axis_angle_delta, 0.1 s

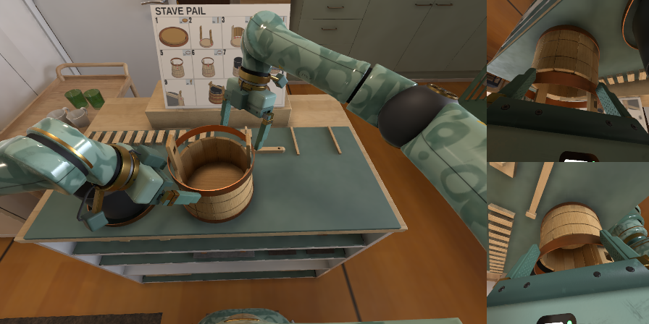R 529 -8 169, -22 22 -95, -71 -70 0, 110. L 391 131 167, 39 -38 -84, 71 70 1, 110. Base. Camera 151 -2 525, 62 -2 -78, -3 -100 0

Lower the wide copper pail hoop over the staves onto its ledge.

right position: -0.6 0.8 0.0; rotation: 0.90 0.43 0.09 1.6
left position: 0.4 -0.4 0.0; rotation: -0.87 -0.48 0.08 1.1
base: 0.0 0.0 0.0
